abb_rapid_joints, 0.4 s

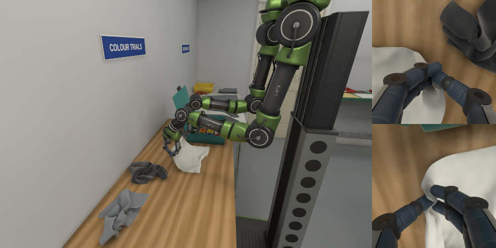R joints -14 0 99 -12 -61 -161, 524 -135 958, -1 0 -100, -100 6 1, 0, tips 0 -9 145, 12 4 147, -12 3 147. L joints -17 3 96 -12 -61 -161, 536 106 960, 0 0 -100, 100 1 0, 0, tips 0 5 145, 12 2 145, -12 -7 148. Torso joints 799. Base. Camera 276 944 1494, 20 -90 -38, -98 -21 0
T_ROB_R: MoveAbsJ [-13.5,0.2,98.9,-12.3,-61.1,-160.7], vmax, fine, tool0;
T_ROB_R: g_MoveTo 0.0;
T_ROB_R: Set_thumb [0.0,-8.8,144.5];
T_ROB_R: Set_index [11.5,3.7,146.9];
T_ROB_R: Set_middle [-11.5,3.4,146.7];
T_ROB_L: MoveAbsJ [-16.6,2.7,96.3,-12.1,-60.8,-160.7], vmax, fine, tool0;
T_ROB_L: g_MoveTo 0.0;
T_ROB_L: Set_thumb [0.0,4.9,145.5];
T_ROB_L: Set_index [11.5,1.7,145.0];
T_ROB_L: Set_middle [-11.5,-7.1,147.8];
Set_torso [798.6];
Set_base [0.0,0.0,0.0];

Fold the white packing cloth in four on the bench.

T_ROB_R: MoveAbsJ [-13.3,-1.7,97.9,-12.7,-57.8,-160.1], vmax, fine, tool0;
T_ROB_R: Set_thumb [0.0,11.6,133.7];
T_ROB_R: Set_index [11.5,-12.8,138.4];
T_ROB_R: Set_middle [-11.5,-12.8,138.1];
T_ROB_L: MoveAbsJ [-17.2,1.7,94.3,-13.0,-57.8,-159.2], vmax, fine, tool0;
T_ROB_L: Set_thumb [0.0,-17.4,132.2];
T_ROB_L: Set_index [11.5,14.8,137.4];
T_ROB_L: Set_middle [-11.5,14.1,137.6];
Set_base [-0.1,0.2,0.0];
